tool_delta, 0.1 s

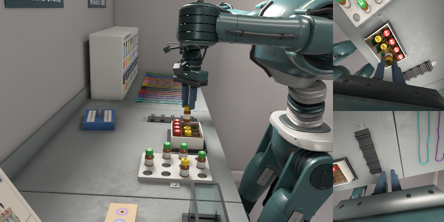R 92 288 1207, 1 100 0, 2 0 100, 13. L 88 300 955, 1 100 0, -70 1 72, 20. Base. Camera 426, 2 32 95, 100 -5 0

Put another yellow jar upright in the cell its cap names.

R500500500 L500501500499500500480 B500500500
